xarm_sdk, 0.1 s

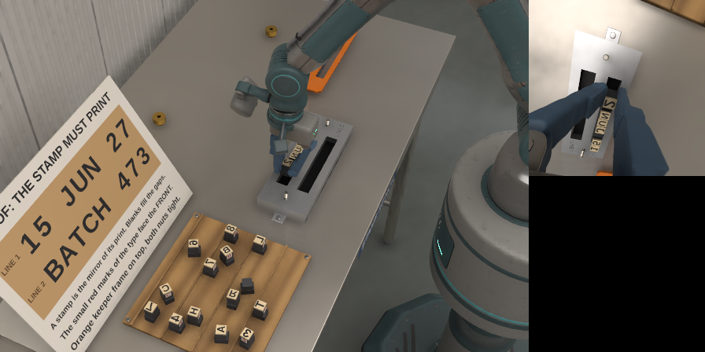R 501 -44 57, 3 -1 -100, 94 -33 3, 17. Base. Camera 446 913 1129, 6 -65 -76, -100 -10 0
arm.set_servo_cartesian([501.1, -44.5, 56.9, 178.3, 0.0, 71.0])
arm.set_gripper_position(162)
base.move(0.0, 0.0, 0.0)

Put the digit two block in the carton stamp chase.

arm.set_servo_cartesian([502.0, -43.7, 51.7, 178.4, 0.0, 71.0])
arm.set_gripper_position(116)
base.move(0.2, 0.1, 0.0)
